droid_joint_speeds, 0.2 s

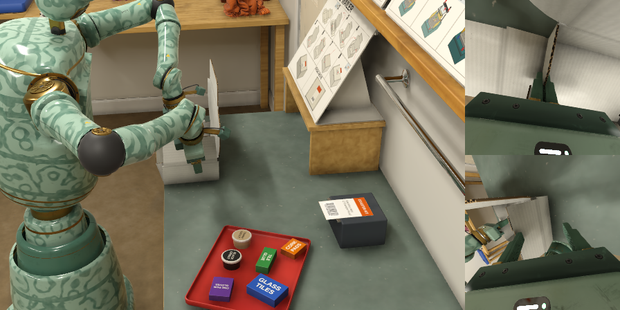R joints 115 70 -111 126 122 -57 61, 431 -189 122, 10 58 -81, 5 -82 -58, 79. L joints 115 25 -124 124 91 -73 124, 428 98 23, 22 0 -98, -1 -100 0, 2. Torso joints 243. Base. Camera 337 -1616 933, 12 86 -50, 99 -15 -3

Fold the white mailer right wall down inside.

[-0.18, -0.28, 0.00, 0.10, -0.44, 0.40, 0.31, 0.31, 0.00, 0.00, 0.00, 0.00, 0.00, 0.00, 0.00, 1.00, 0.000, 0.000, 0.000, 0.00]
